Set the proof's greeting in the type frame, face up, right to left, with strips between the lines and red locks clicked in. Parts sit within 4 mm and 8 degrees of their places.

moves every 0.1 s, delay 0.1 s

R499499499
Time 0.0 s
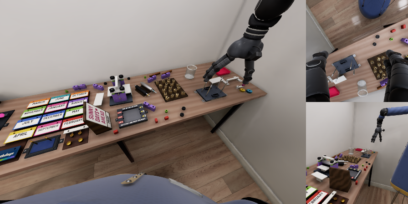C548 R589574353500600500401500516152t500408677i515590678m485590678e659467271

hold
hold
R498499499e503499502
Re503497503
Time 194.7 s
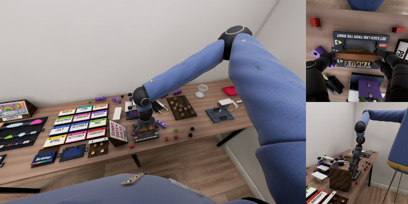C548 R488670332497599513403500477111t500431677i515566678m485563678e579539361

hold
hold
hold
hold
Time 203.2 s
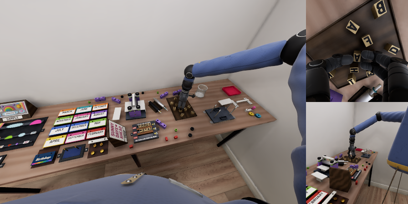C548 R563682400500600500469500405017t500479658i515519660m485519660e631533341

hold
hold
Rt500505500i500495500m500495500
hold
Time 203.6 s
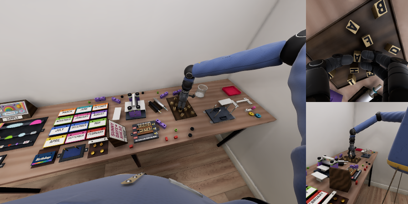C548 R563682400500600500469500405016t500480658i515519660m485519660e631534341

Ri500495500m500495500
Rt500500499i500499499m500499499
Rt500502498i500498498m500498498
hold
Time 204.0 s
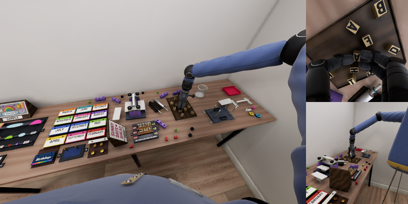C548 R563682400500600501469500405012t500482658i515516660m485516660e631533341

R499495499t500503499i500498499
R499487499i500497499m500498499
R498476498e501487497
R496467496499501500500e502480495
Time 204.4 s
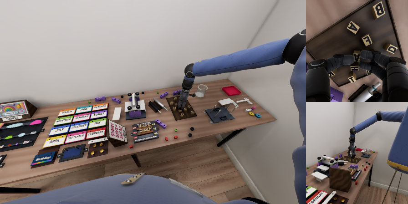C548 R563677399500600500469500405011t500482658i515516660m485516660e632530339

R487466488499505500500e500481496
R472476472500512500500
R462486461500516499500
R456492456500518500500e492504506
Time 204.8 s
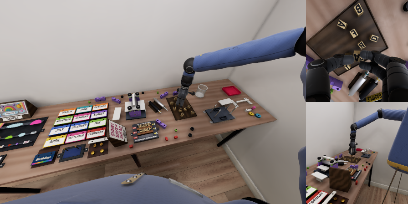C548 R551665387500600501452501412011t500482658i515516660m485516660e632524339

R454495454499520500500e488505509
R454496454499520500500e485507511
R454497455499520500500e481509513
R454499454499520500500e477510515
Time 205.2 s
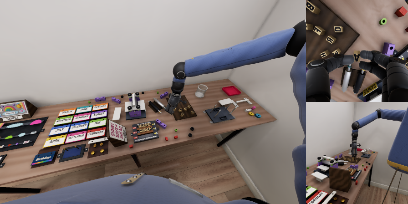C548 R533664369500600501430500429011t500482658i515516660m485516660e624526344

R455500454500520500500e474511516
R455501454500519501500e470512516
R454503454499519501500e466513517
R454503454499520500500e462515518
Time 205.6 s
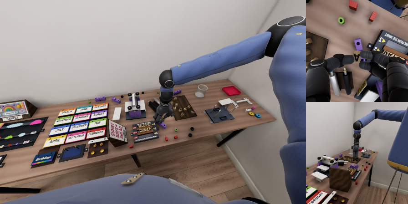C548 R514665349500600501412500452011t500482658i515516660m485516660e610530351

R457506456499519500500e459517517
R462508462500516500500e461517515
R474511473500512500500e474517511
R487514486499506501500e487517504
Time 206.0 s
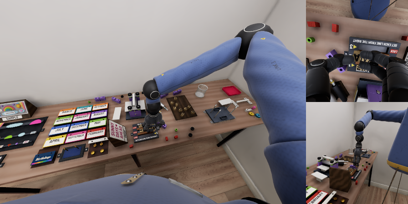C548 R499670331500600500403500477011t500482658i515516660m485516660e592538358

R495512494499502501500e497513501
R499505498e503507500
Rt500504498e503501499
hold
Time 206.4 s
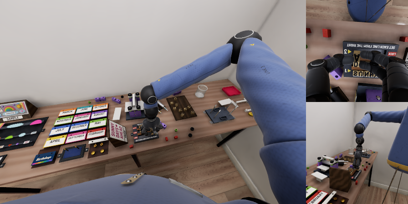C548 R498673331500600500403500477011t500482658i515516660m485516660e590541359

hold
hold
R498503499499500499500
R498506499497500499500
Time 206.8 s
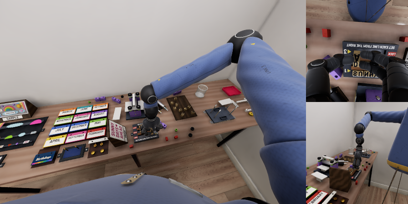C548 R497673331500600499403500477011t500482658i515516660m485516660e590540359

R498507500497500499500
R499506500
R499505499
R499504499
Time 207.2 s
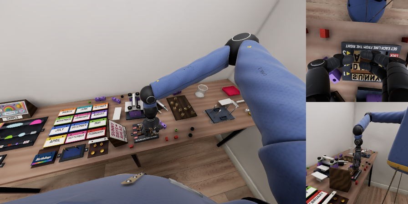C548 R497676331501600496403500477011t500482658i515516660m485516660e590543359

R499506500
R499508500
R500507499
R501505499
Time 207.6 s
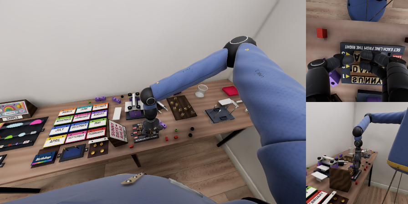C548 R498679331501600496403500477011t500482658i515516660m485516660e589546359

hold
R499500500
hold
hold
Rt500503498i500498499m500498500
